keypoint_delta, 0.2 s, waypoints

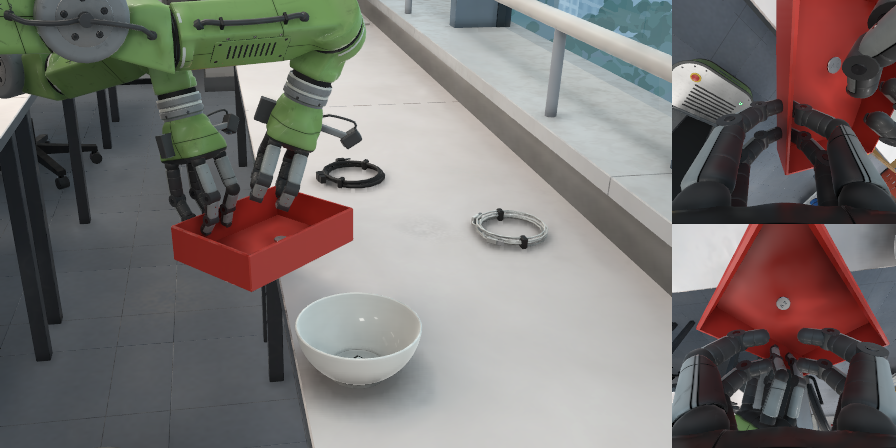R -93 422 996, -35 93 -5, 8 -2 -100, 27, tips 18 -21 130, 18 22 131, -18 21 131, -18 -22 131. L -169 457 999, 23 95 -21, 73 -31 -61, 0, tips 18 6 146, 18 -8 145, -18 -8 145, -18 6 146. Camera 565, 0 42 91, 100 -1 0

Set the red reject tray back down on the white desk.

R497529502502502504503501495t500500500i500500500m500500500r500500500 L500500500500499500500499500t500474484i500535477m500535477r500463472
